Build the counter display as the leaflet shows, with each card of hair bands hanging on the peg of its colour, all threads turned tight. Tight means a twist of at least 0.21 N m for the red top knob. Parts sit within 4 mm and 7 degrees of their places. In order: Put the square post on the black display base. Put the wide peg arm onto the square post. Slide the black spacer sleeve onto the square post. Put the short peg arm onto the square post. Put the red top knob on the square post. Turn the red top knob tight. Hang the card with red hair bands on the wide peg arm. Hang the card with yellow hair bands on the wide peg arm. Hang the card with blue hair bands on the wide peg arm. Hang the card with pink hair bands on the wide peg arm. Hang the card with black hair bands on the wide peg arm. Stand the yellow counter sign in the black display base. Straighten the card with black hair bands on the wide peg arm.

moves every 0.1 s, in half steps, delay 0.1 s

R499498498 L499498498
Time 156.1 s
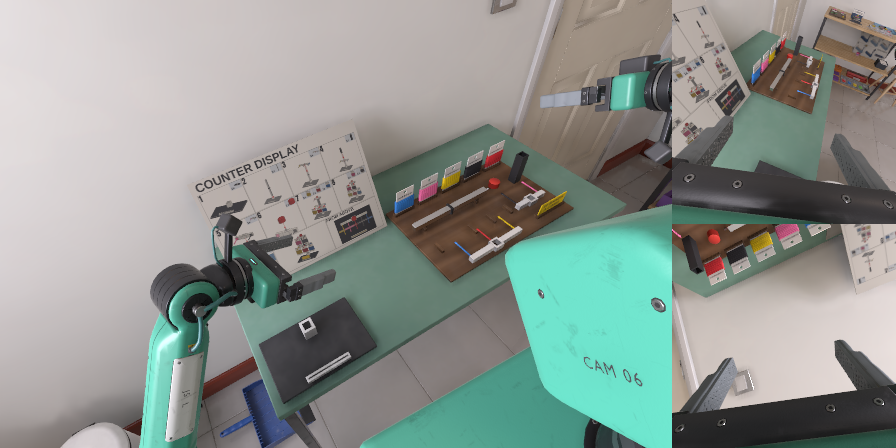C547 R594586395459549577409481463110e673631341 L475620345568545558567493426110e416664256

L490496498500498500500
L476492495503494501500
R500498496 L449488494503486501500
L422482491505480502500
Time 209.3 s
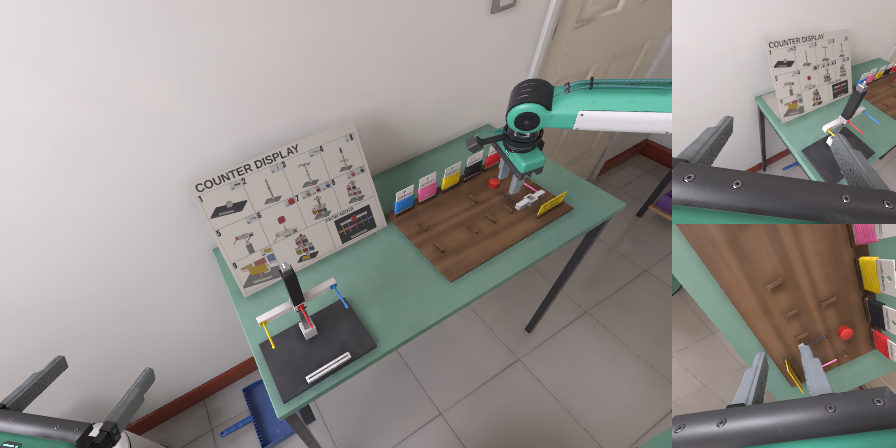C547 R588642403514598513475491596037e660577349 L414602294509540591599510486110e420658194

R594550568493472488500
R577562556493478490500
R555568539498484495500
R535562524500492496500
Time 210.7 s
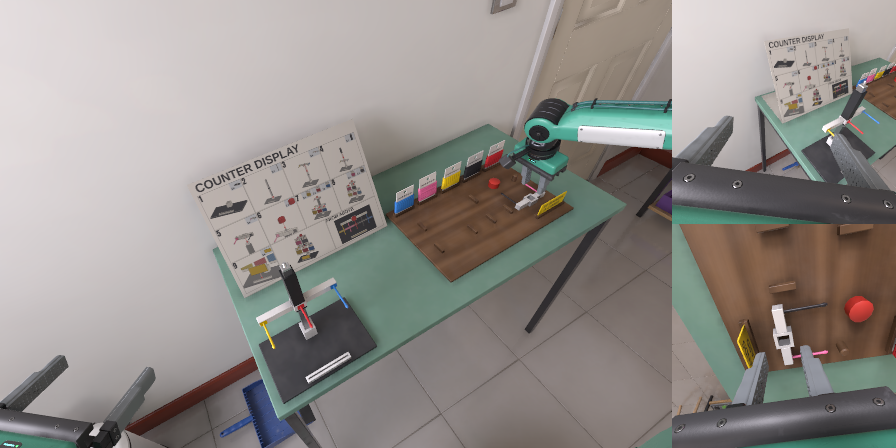C547 R613665422520597510451501587037e662586349 L414602294509540591599510486110e420658194

hold
hold
R502508499500500500496
R504520500
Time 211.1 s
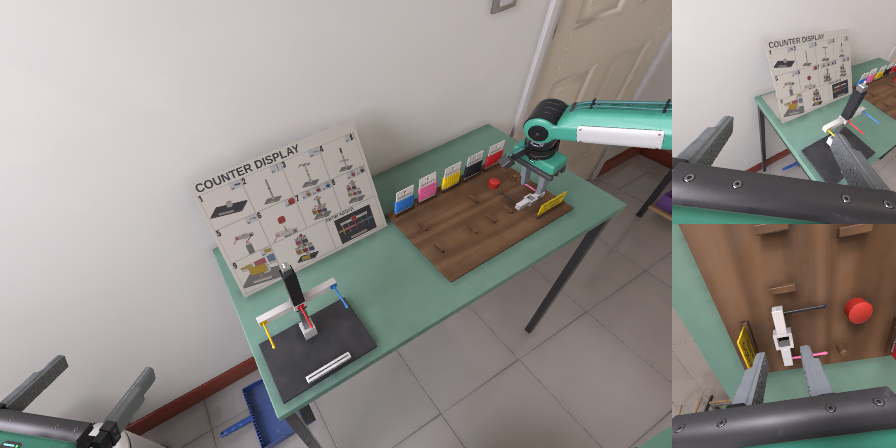C547 R613665422520597510451501587037e662586349 L414602294509540591599510486110e420658194

R507534501
R508542503
R508542503
R508536503
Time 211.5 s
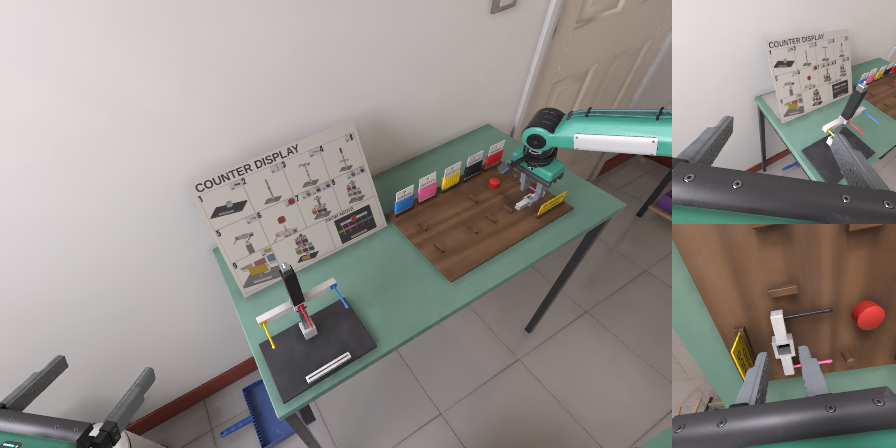C547 R614672422520597510451502587033e661588350 L414602294509540591599510486110e420658194

R507530501
R505522502
R502512499
hold
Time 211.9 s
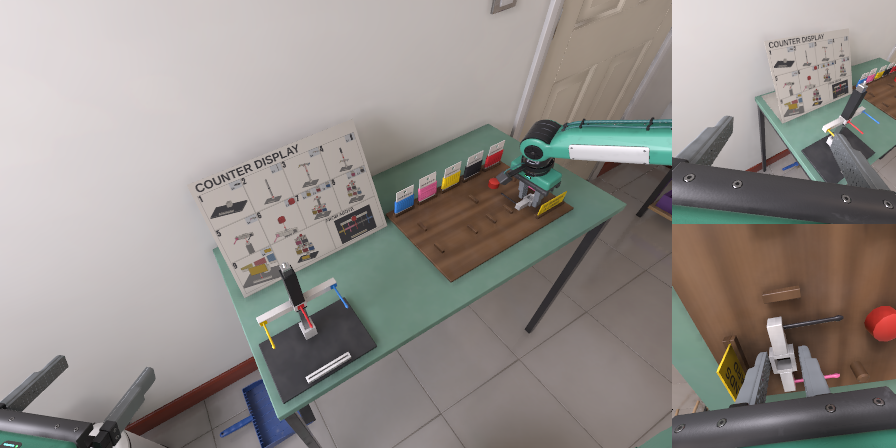C547 R615679423520597510451502587033e660591350 L414602294509540591599510486110e420658194

R501498497
R501498497500500500467
hold
hold
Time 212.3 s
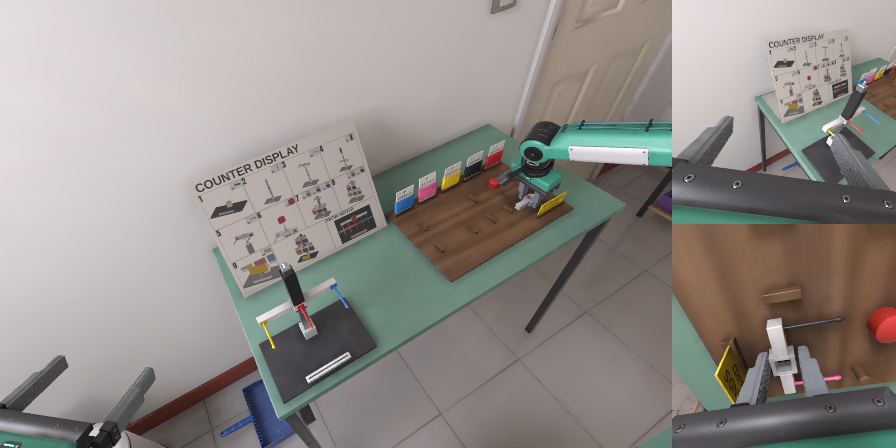C547 R615679423520597510451501587025e660592350 L414602294509540591599510486110e420658194

hold
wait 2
R500484500
R499466498e500482500 Le500500500
R496436495501502502500
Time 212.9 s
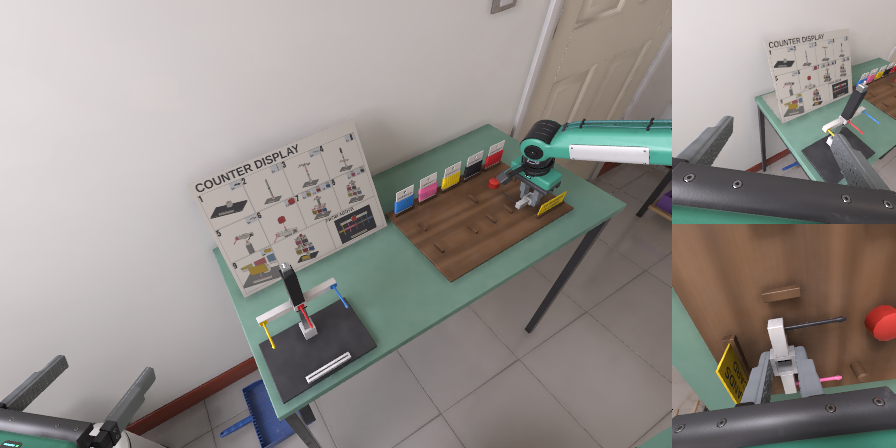C547 R615677423520597510451501587025e660591350 L414602294509540591599510486110e420658194

R489414490501508502500
R463412477502522505500
R435420463503538507500
R414432449505552511500e479474512
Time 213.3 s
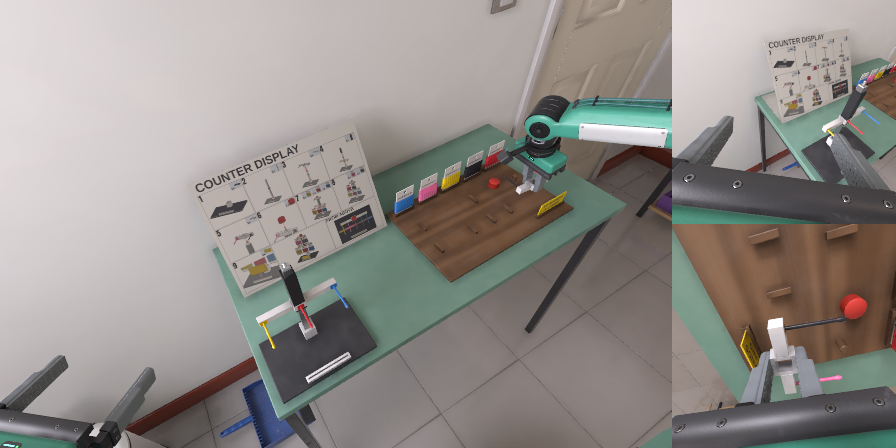C547 R610661420518598509461498592025e662586348 L414602294509540591599510486110e420658194

R399440440506562513500e473474514
R393444436504566514500e466474517
R393444436503566512500e459474520
R391442437503566512500e454472520
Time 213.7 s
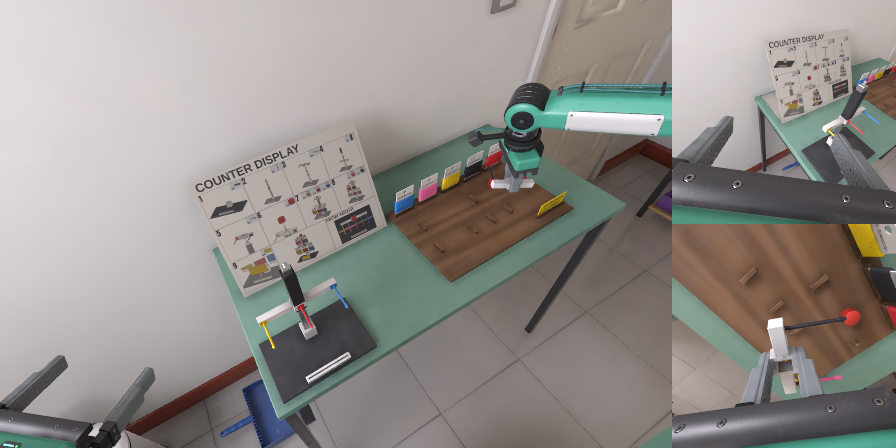C547 R588648408513599507506493600025e658580351 L414602294509540591599510486110e420658194

R393444436501568513500
R393444436501568513500
R393444436500566511500
R394444438499566512500e435466520
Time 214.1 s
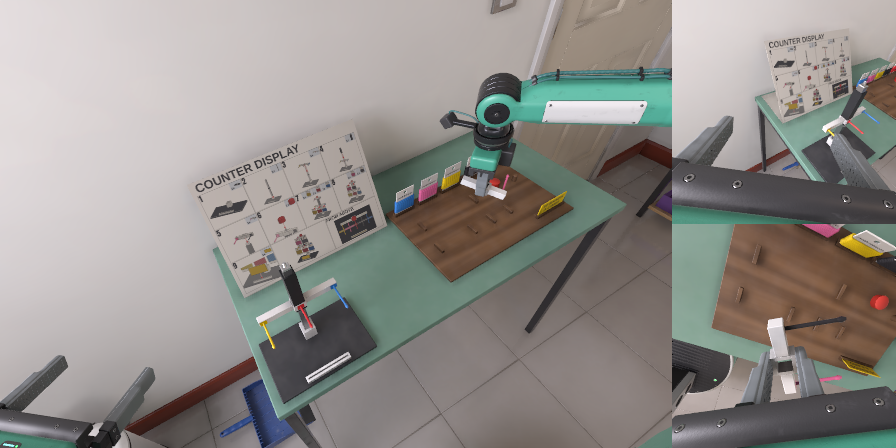C547 R565636394508600504554493584025e648574355 L414602294509540591599510486110e420658194

R394444438499566512500e433462517
R393442436498568510500e428464515
R393442436495568509500e422462511
R394442438495568509500e420460507
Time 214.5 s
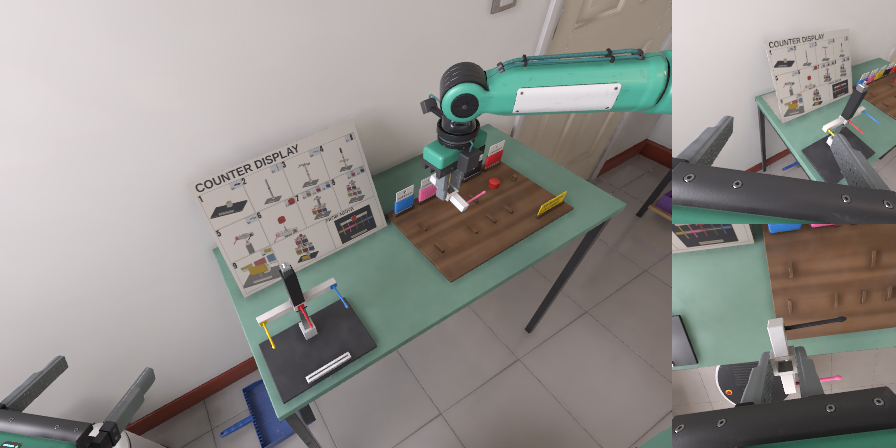C547 R542624381502600500588498548025e634567358 L414602294509540591599510486110e420658194

R396444437495566509500e418462503
R396448437492566508500e416462498
R394450438492566508500e412464493
R391456437492568508500e410466490
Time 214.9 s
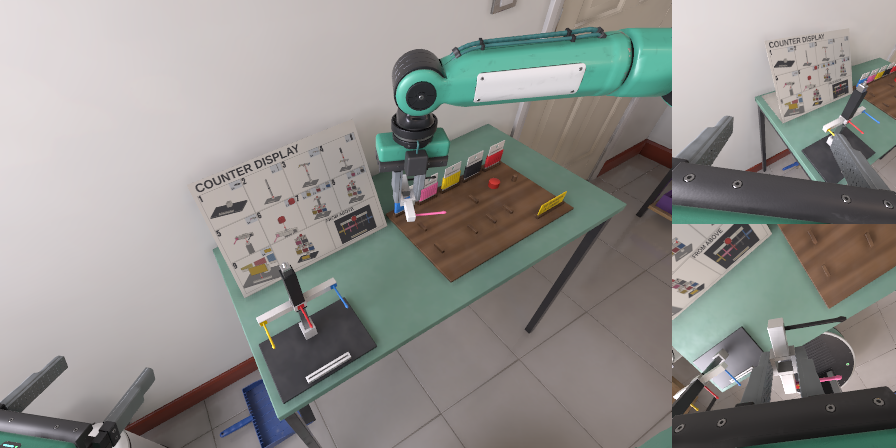C547 R518613368496600497600504500025e616558359 L414602294509540591599510486110e420658194

R392462434490568507500e408468486
R392470434490566507500e406470480
R393478436489566505500e404478477
R390486435487566506500e402482471
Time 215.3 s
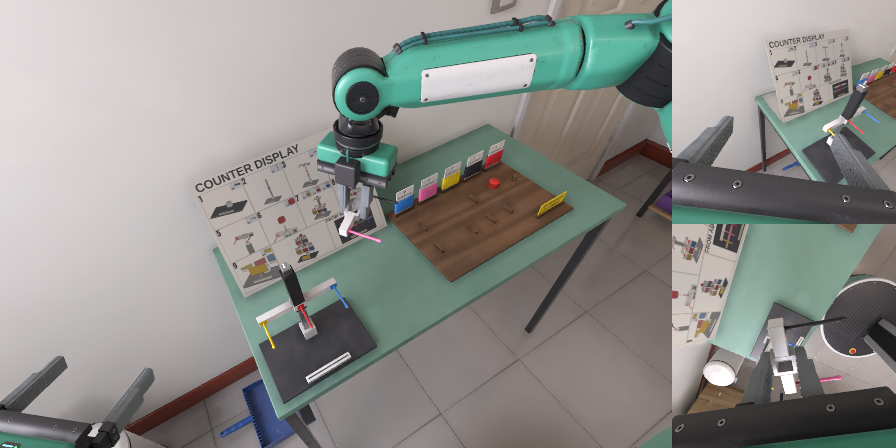C547 R494605354490599494587506452025e596550355 L414602294509540591599510486110e420658194

R391492437487564506500e405486468
R405498444488556503500e414492468
R422504453490546502500e429498472
R449516470493530503500
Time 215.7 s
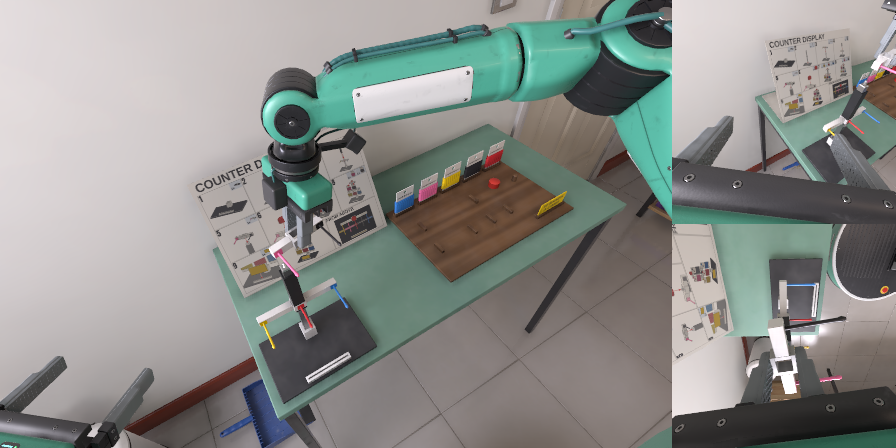C547 R471604341485598491558501418025e576546349 L414602293509540591599510486110e420658194

R473528484497518503500
R492532492499508503500
R501528497
R502516499
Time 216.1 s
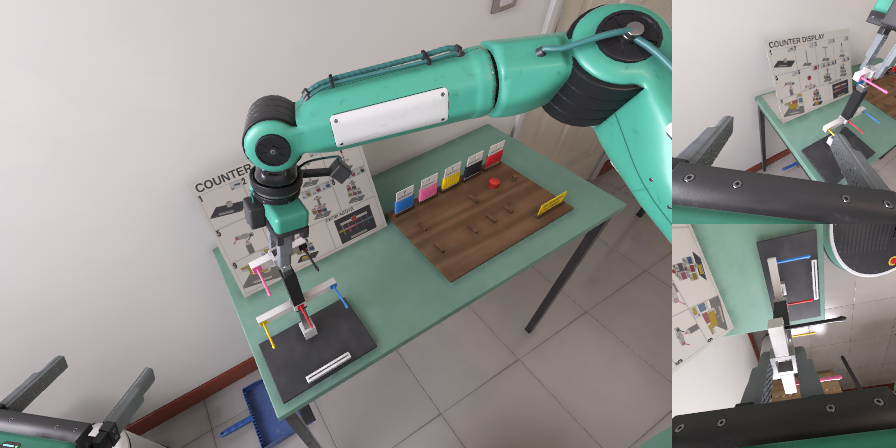C547 R466610337482598490547500412025e569548347 L414602294509540591599510486110e420658194

hold
R504498498
hold
hold
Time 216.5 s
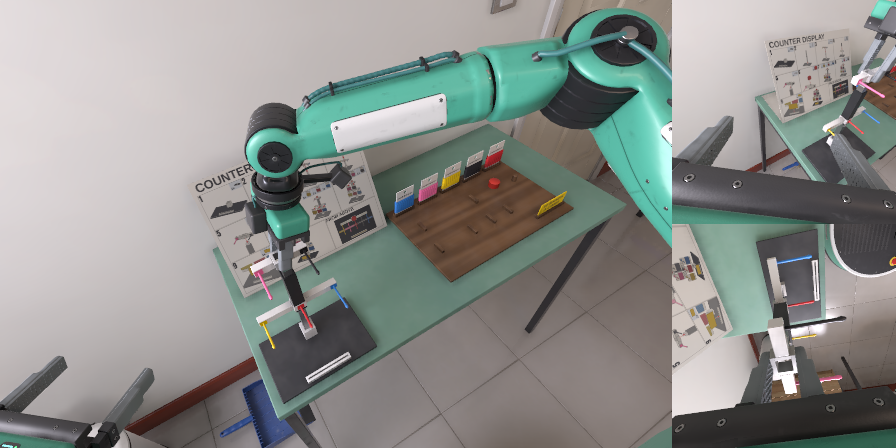C547 R466612337482598490548500412025e569549347 L414602293509540591599510486110e420658194

R504496500499500503500
R505496502500500504500
hold
hold
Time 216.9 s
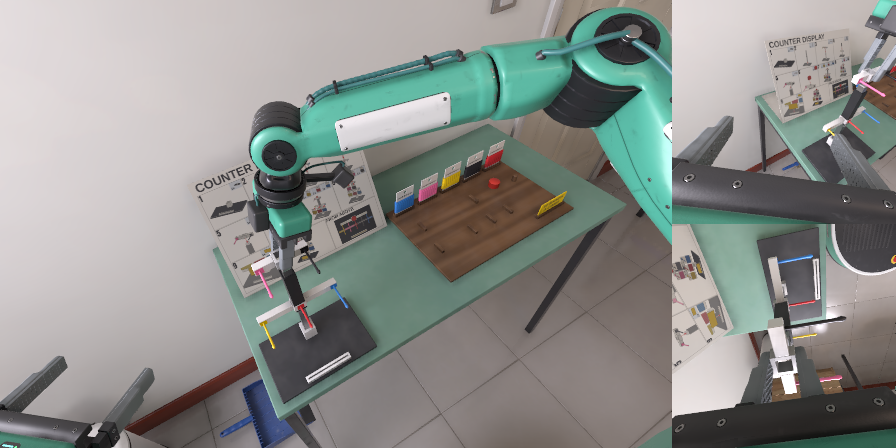C547 R466612338480598490548501412025e570549348 L414602294509540591599510486110e420658194

hold
hold
hold
R506498499
R508498499
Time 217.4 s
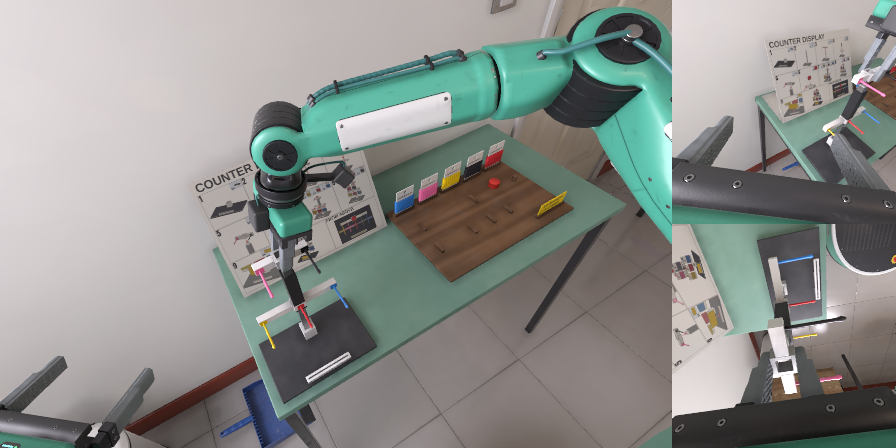C547 R466612338480598490548501412025e570549348 L414602293509540591599510486110e420658194

hold
hold
hold
R502508499
R502518499
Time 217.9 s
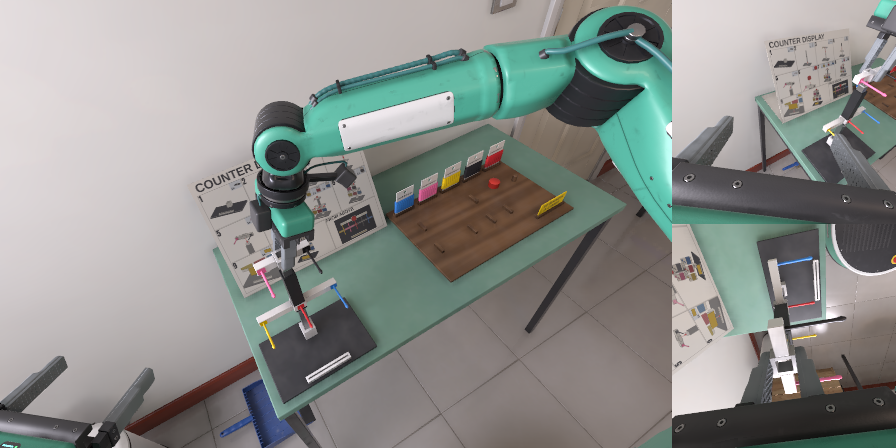C547 R467612338480598490548501412025e571549348 L414602294509540591599510486110e420658194

R502522499
R502518499
R502516499
R504516498
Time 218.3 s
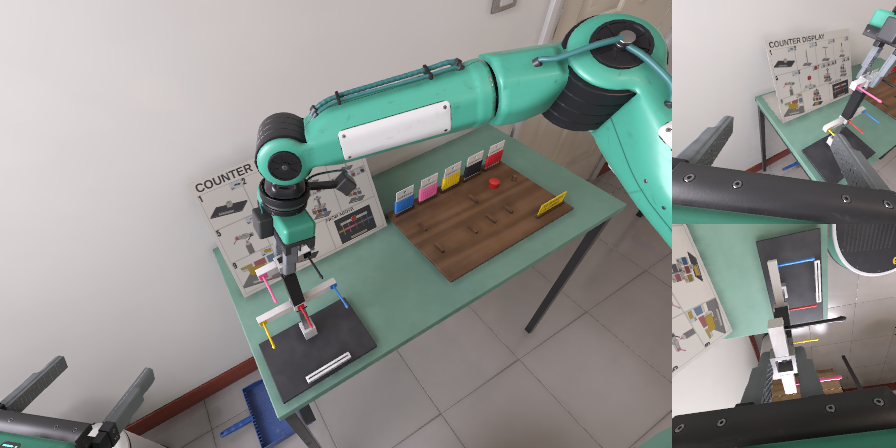C547 R466616338480598490548501412025e570551349 L414602294509540591599510486110e420658194

R504516498e494506501
R504514498498500501500e494506501
R502508499
hold
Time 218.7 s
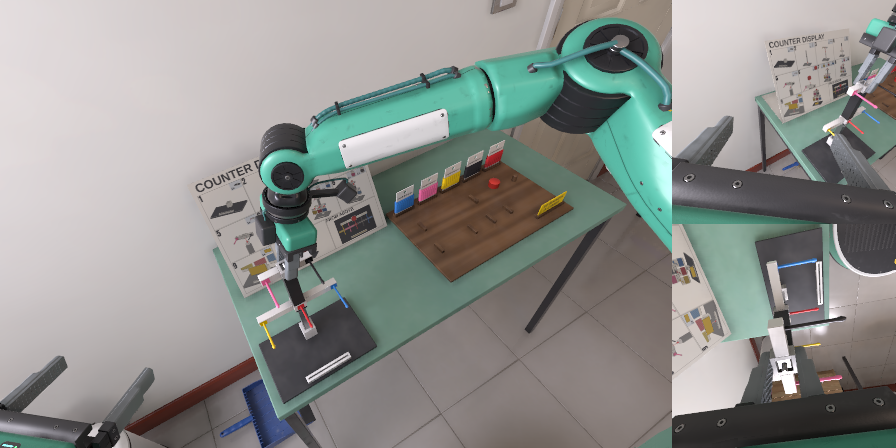C547 R466620338480597490548500412025e570552349 L414602294509540591599510486110e420658194

hold
hold
R504500498500500500517
hold
hold
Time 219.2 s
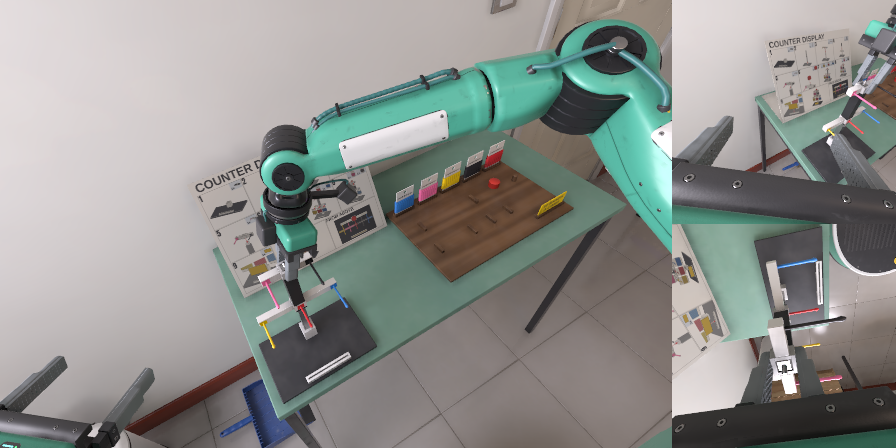C547 R466620338480597489548500412033e570553349 L414602293509540591599510486110e420658194

hold
R504490498
R507476501
R514460507500498500500
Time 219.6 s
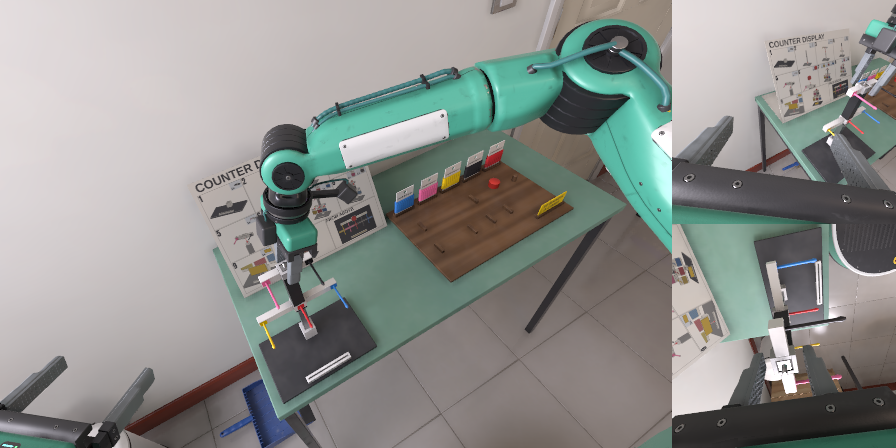C547 R466619338480597489548500412042e570553349 L414602294509540591599510486110e420658194

R525446513503494501500
R542454525504484500509
R560480541507472501500e549500518
R576508558509460500500e564514526
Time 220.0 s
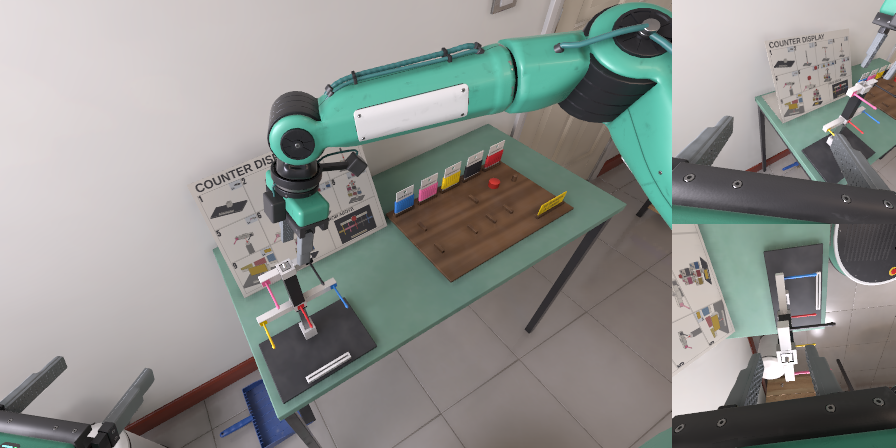C547 R473610342481598490555502417051e575549350 L414602293509540591599510486110e420658194

R591524571511450500500e576530534
R600530578511444500500e583538533
R603532579512442501500e585538528
R603532579513442501500e582536523
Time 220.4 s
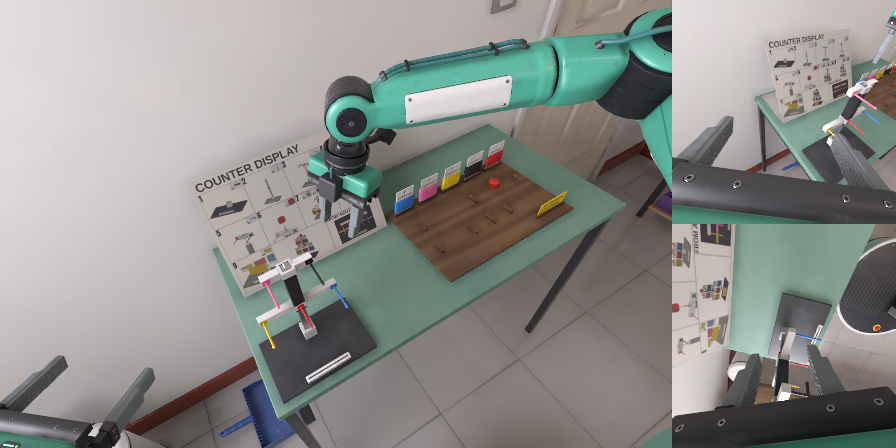C547 R492616358484598491582508443051e592554357 L414602294509540591599510486110e420658194

R603532579513442499500
R603534579510442498500
R603534579511442500500e574538509
R603534579511442500500e571532503
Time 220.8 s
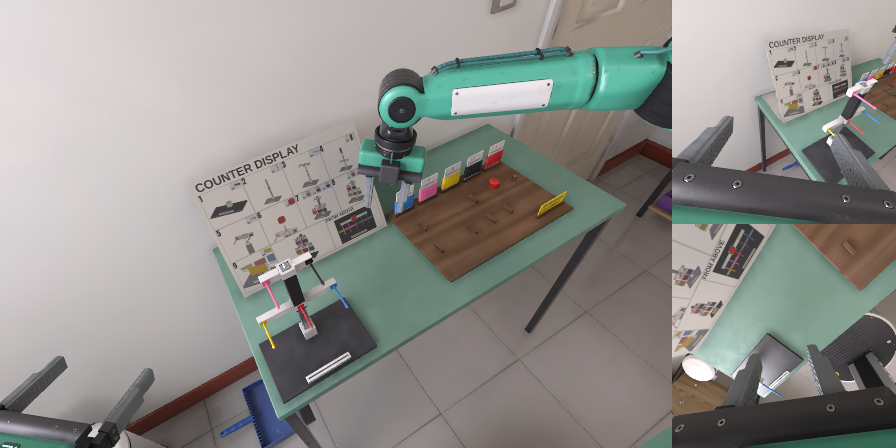C547 R514623375487599492598511484051e611563361 L414602293509540591599510486110e420658194

R603532579510442498500e564532500
R603532579510440498500e556532499
R603532579510440498500
R601532580508442499500
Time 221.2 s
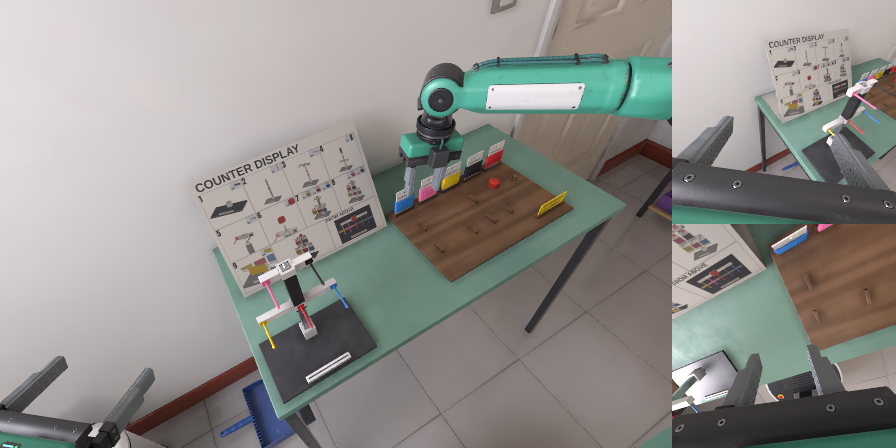C547 R536631393491599494595511529051e626570361 L414602294509540591599510486110e420658194

R603534579507442497500e543528494
R601532580507440497500e536522493
R601532580507440497500e529526496
R600532578507442497500e526524495
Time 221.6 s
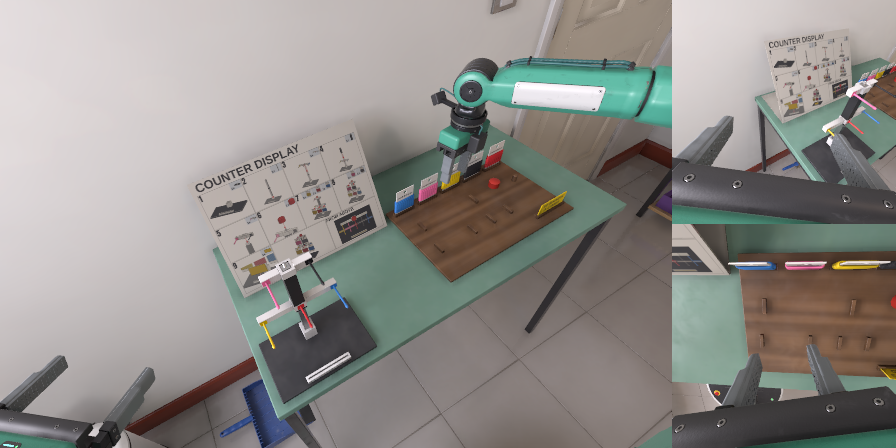C547 R558638410494600496574507567051e637576359 L414602294509540591599510486110e420658194

R603532579507442495500
R603532579507440495500
R600534578505440496500
R591540573505444496500e492526506
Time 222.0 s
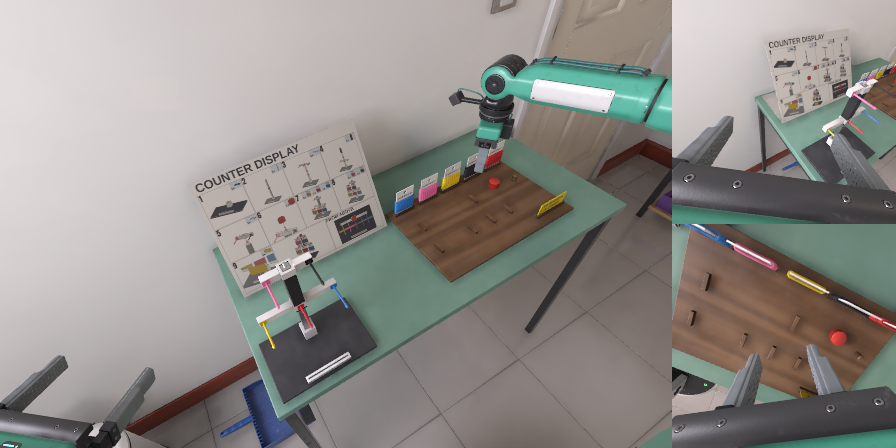C547 R580646428498600497538503592051e642582359 L414602294509540591599510486110e420658194

R581548565505452496500e485522506
R562560551505462496500
R541568534504474498500
R522564519502486499500
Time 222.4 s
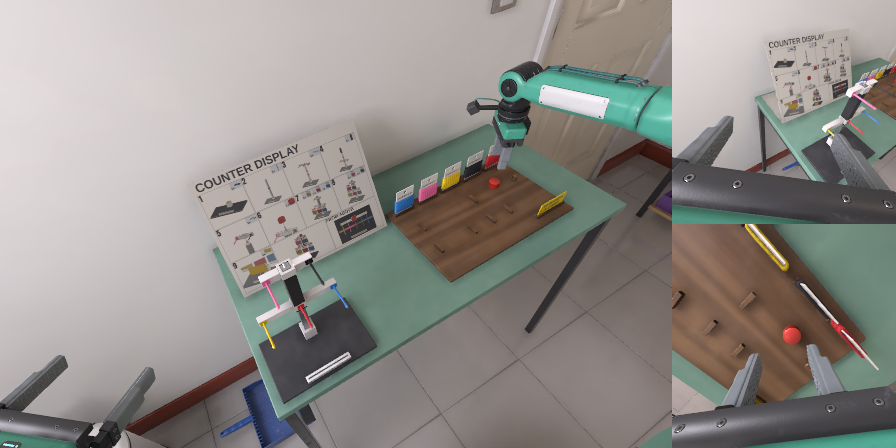C547 R596658441501600499507501600051e640587360 L414602294509540591599510486110e420658194

R510548507502494499500
R502528499
hold
hold
